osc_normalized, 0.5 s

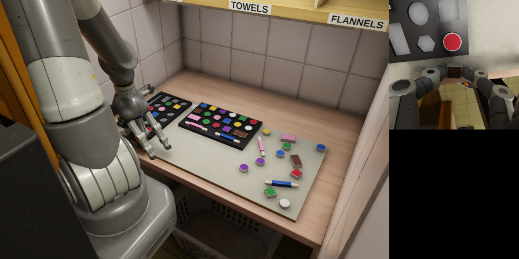R 346 226 36, 0 -1 -100, -19 -98 1, 22, tips 0 -24 176, 30 124 157, 0 22 178, -30 124 157. Camera -145 -361 647, 64 45 -63, 55 -83 -4

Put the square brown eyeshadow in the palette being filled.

[0.113, 0.015, 0.180, 0.002, -0.002, 0.022, 0.90, 0.000, 0.000, 0.000, 0.000, -0.040, 0.034, 0.000, -0.013, -0.005, 0.000, -0.040, 0.034]
